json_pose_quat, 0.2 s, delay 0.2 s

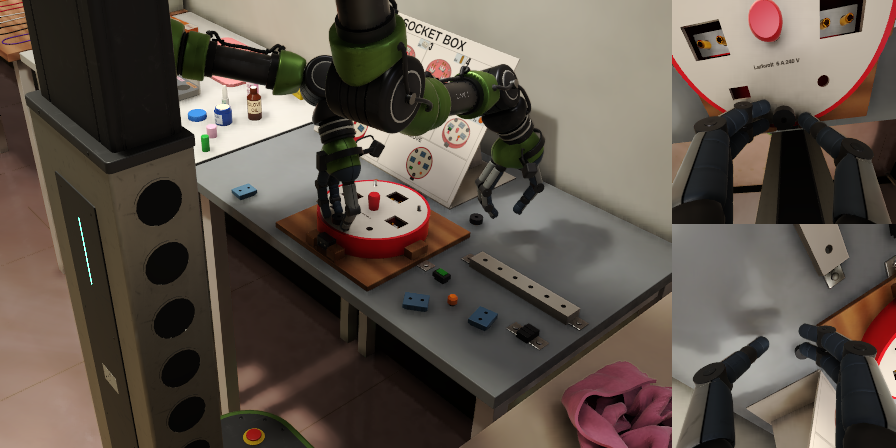R 529 -162 67, -6 3 -100, -87 49 7, 33, tips 0 -25 146, 12 24 146, -12 24 146. L 272 -3 72, 0 2 -100, -22 -97 -2, 31, tips 0 25 146, 12 -23 147, -12 -23 147. Base. Camera -493 -922 836, 53 65 -55, 77 -63 1
{"right": {"position": [0.529, -0.162, 0.067], "rotation": [0.018, 0.505, -0.862, -0.030], "gripper": 0.033, "thumb": [0.000, -0.025, 0.146], "index": [0.012, 0.024, 0.146], "middle": [-0.012, 0.024, 0.146]}, "left": {"position": [0.272, -0.003, 0.072], "rotation": [0.010, -0.994, 0.113, 0.002], "gripper": 0.031, "thumb": [0.000, 0.025, 0.146], "index": [0.012, -0.023, 0.147], "middle": [-0.012, -0.023, 0.147]}, "base": [0.000, 0.000, 0.000]}

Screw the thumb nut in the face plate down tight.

{"right": {"position": [0.530, -0.162, 0.067], "thumb": [0.000, -0.026, 0.146], "index": [0.012, 0.025, 0.146], "middle": [-0.012, 0.025, 0.146]}, "left": {"rotation": [0.005, -1.000, -0.009, -0.002], "gripper": 0.014, "thumb": [0.000, 0.015, 0.146], "index": [0.012, -0.014, 0.147], "middle": [-0.012, -0.014, 0.147]}}
